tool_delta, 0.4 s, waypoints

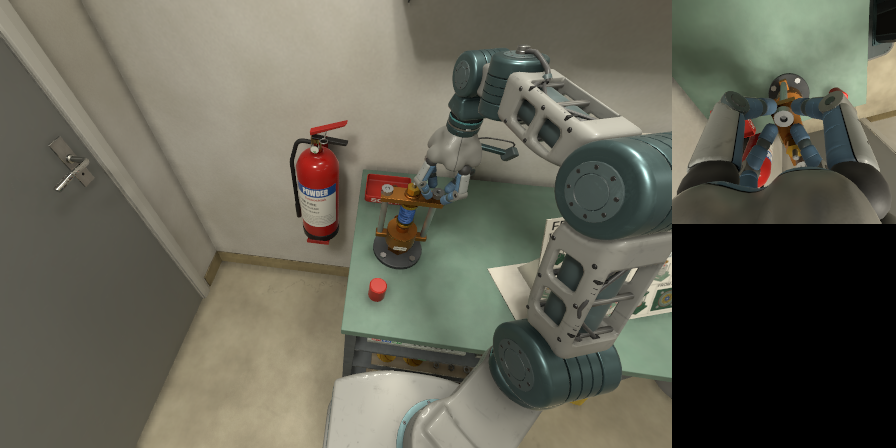R 236 489 497, 0 100 0, -95 0 -31, 34, tips 0 -26 157, 26 0 157, 0 26 158, -26 0 157. Base. Camera 1559, 0 78 63, 100 0 0

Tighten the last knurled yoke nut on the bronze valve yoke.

R500500505500499437485t500507500i493500500m500492500r507500500 B500500500
